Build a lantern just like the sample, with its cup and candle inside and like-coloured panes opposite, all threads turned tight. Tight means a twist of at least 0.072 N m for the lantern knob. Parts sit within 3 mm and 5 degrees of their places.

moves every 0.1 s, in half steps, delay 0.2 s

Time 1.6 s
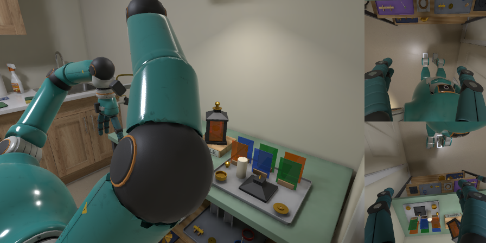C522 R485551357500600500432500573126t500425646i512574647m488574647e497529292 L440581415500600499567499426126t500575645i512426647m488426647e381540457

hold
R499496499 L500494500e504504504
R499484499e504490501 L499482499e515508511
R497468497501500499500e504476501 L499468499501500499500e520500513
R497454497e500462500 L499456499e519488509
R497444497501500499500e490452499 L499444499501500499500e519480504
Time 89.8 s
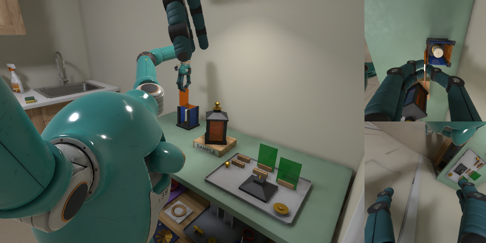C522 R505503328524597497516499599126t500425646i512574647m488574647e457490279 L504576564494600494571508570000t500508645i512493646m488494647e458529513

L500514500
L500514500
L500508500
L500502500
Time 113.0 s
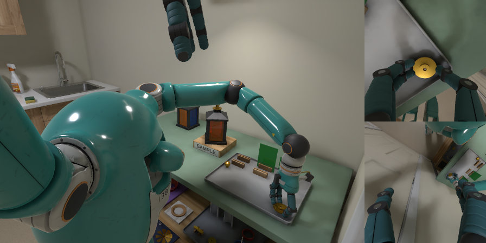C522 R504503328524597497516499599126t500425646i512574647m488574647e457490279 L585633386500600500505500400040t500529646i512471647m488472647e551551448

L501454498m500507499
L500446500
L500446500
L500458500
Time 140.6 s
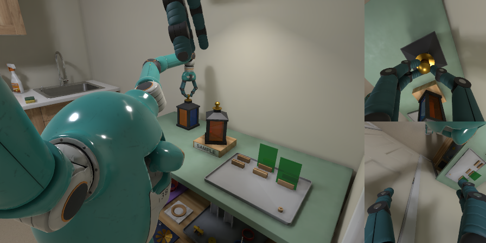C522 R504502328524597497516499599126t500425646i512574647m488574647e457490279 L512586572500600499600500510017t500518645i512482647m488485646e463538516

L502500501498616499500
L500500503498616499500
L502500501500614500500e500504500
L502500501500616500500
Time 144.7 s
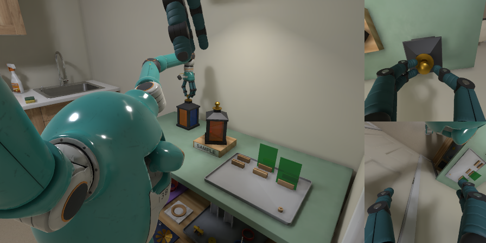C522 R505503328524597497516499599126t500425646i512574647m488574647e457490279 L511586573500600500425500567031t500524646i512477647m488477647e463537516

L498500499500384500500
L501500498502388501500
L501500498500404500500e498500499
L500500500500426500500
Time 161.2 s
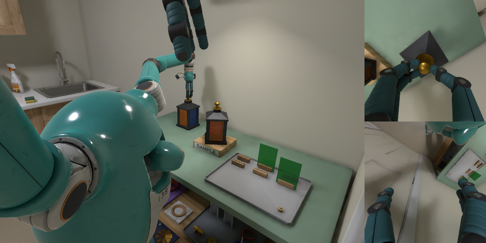C522 R505503328524597497516499599126t500425646i512574647m488574647e457490279 L512587573500600500507500600018t500518645i512482646m488484646e463538516

L500500500499610502500e502504501
L500500500498610499500
L500500500498608499500
L500500500500608500500e499502502
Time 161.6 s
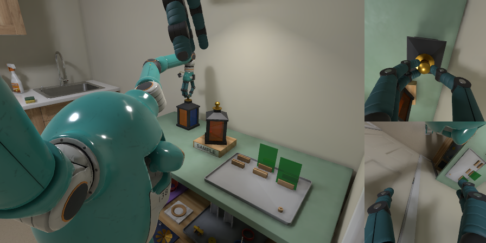C522 R504502328524597497516499599126t500425646i512574647m488574647e457490279 L512587572500600500579500562018t500517645i512482646m488484646e463538516

L500500500500610500500
L500500500500610500500e499504502
L500500500499610502500
L502500501497608500500e503506500
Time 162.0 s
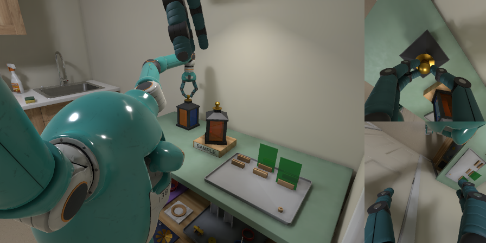C522 R504503328524597497516499599126t500425646i512574647m488574647e457490279 L512587572500600500599500485018t500517645i512482646m488484646e463539516

L502502501498598499500
L502502501500586500500
L502502501500574500500
L502502501500564500500e499506502
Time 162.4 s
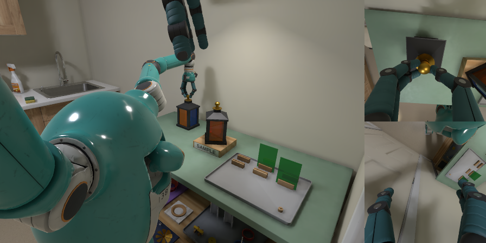C522 R504502328524597497516499599126t500425646i512574647m488574647e457490279 L511587572500600500563500422017t500518645i512482646m488484646e463539516

L502502501498556499500
L502502501498546499500
L503502502500538500500
L503502502500532500500
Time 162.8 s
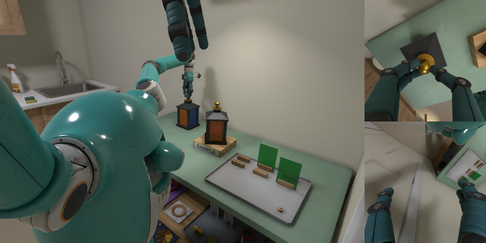C522 R504502328524597497516499599126t500425646i512574647m488574647e457490279 L511587572500600500526500403017t500518645i512482646m488484646e462540516

L502502501500528500500
L502502501500524500500
hold
L504502501
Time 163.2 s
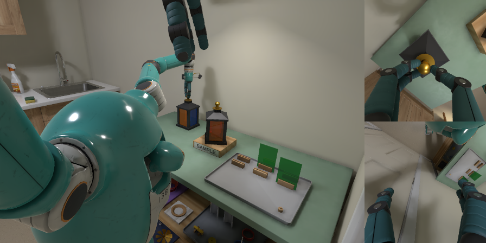C522 R504503328524597497516499599126t500425646i512574647m488574647e457490279 L511587572500600500505500400017t500518645i512483646m488485646e462539516

hold
hold
L504502501500512500500
L504502501500522500500m500504499
L504502501498526499500
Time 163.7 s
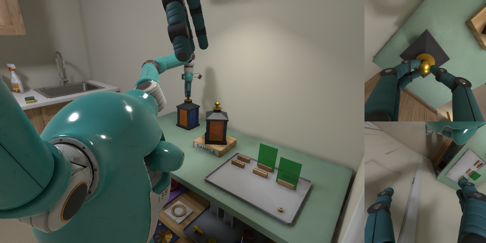C522 R504502328524597497516499599126t500425646i512574647m488574647e457490279 L511587572499600500500500400017t500518645i512483646m488485646e462539516

L504502501500524497500e499508502
L506502499501516498500
L506502499i500508498m500501500
hold
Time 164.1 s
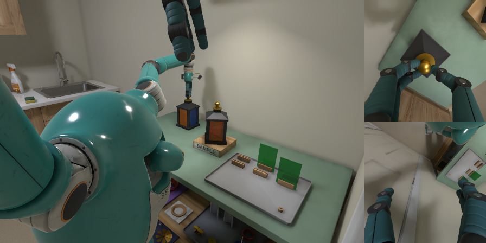C522 R504503328524597497516499599126t500425646i512574647m488574647e457490279 L511587572500600500484500401017t500518645i512482646m488486646e462540516

hold
L504502501500510500500
L504502501500520500500
L504502501500524500500
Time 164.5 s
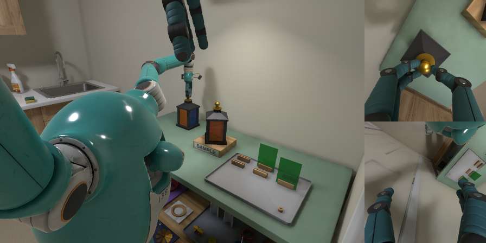C522 R504502328524597497516499599126t500425646i512574647m488574647e457490279 L511587572500600500481500402017t500518645i512483647m488485646e462540516

L504502501498522499500m500504499
hold
L502502501500504500500
hold
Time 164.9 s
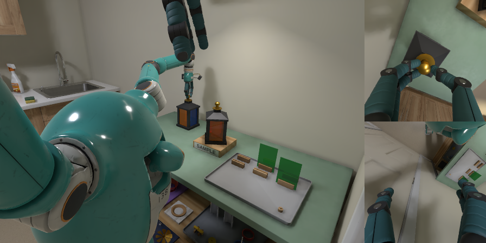C522 R504502328524597497516499599126t500425646i512574647m488574647e457490279 L511587572500600500468500405017t500518645i512483647m488485646e462540516

hold
L503500500t500496499i500503499m500502500
Lt500499500i500501500m500500501
Lt500501500i500499500m500498500
Lt500503500i500497500m500497500
Lt500504500i500496500m500496500
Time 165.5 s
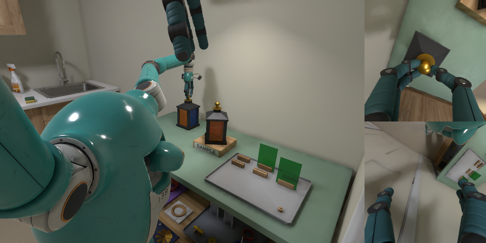C522 R504502328524597497516499599126t500425646i512574647m488574647e457490279 L511587572500600500467500406019t500519645i512482647m488484647e462540516

L502500501t500508500i500492500m500490500
Lt500515500i500485500m500483500
Lt500522500i500478500m500477500
Lt500518500i500481500m500481500
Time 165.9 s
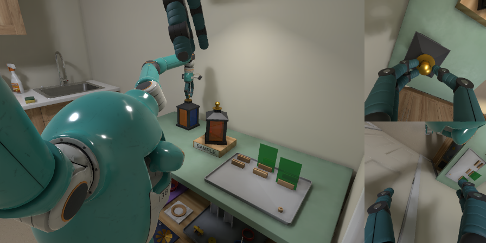C522 R504502328524597497516499599126t500425646i512574647m488574647e457490279 L512587572500600500467500406032t500526646i512476647m488477647e462540516

hold
hold
hold
hold
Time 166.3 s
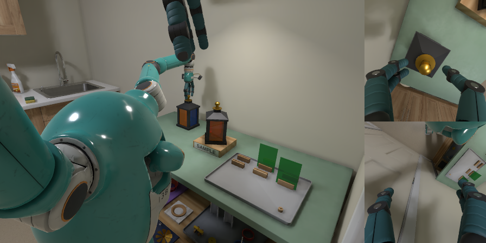C522 R504502328524597497516499599126t500425646i512574647m488574647e457490279 L512587572500600500467500406072t500545646i512456647m488456647e462540516

hold
L500498500
hold
L500488497
L498470496
L495456486
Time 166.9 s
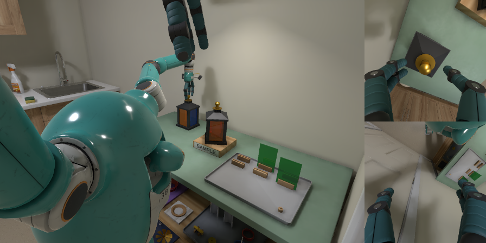C522 R504502328524597497516499599126t500425646i512574647m488574647e457490279 L512586572500600500467500406074t500546646i512455647m488455647e462539516

L491448468e478482493
L485452457e461476489
L482466450e453474486
L486478455e459474485
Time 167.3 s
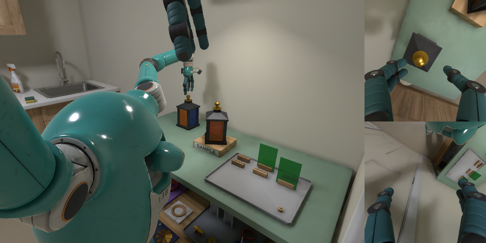C522 R505503328524597497516499599126t500425646i512574647m488574647e457491279 L510576566500600500467500406074t500546646i512455647m488455647e458536515

L489488464e471476486
L495494476e483482490
hold
hold
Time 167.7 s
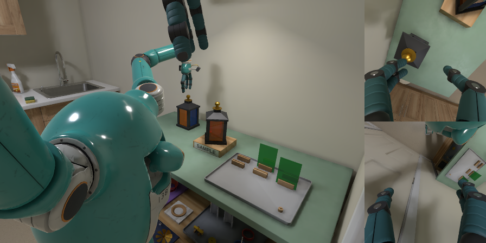C522 R504503328524597497516499599126t500425646i512574647m488574647e457491279 L507572558500600500467500406074t500546646i512455647m488455647e450531512

L500500500
hold
hold
hold
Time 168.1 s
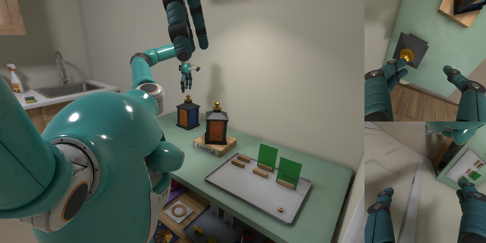C522 R504502328524597497516499599126t500425646i512574647m488574647e457490279 L507572558500600500467500406074t500546646i512455647m488455647e450531512

hold
hold
hold
hold
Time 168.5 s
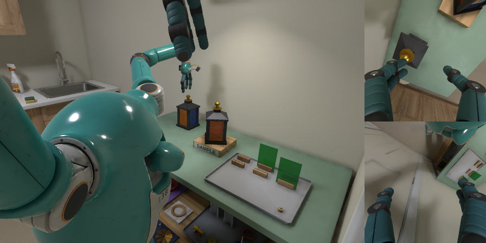C522 R504502328524597497516499599126t500425646i512574647m488574647e457490279 L507572558500600500467500406074t500546646i512455647m488455647e450531512

hold
hold
hold
hold
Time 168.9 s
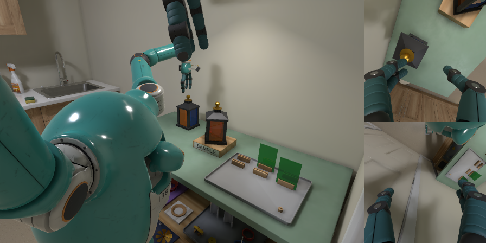C522 R504502328524597497516499599126t500425646i512574647m488574647e457490279 L507572558500600500467500406074t500546646i512455647m488455647e450531512

done
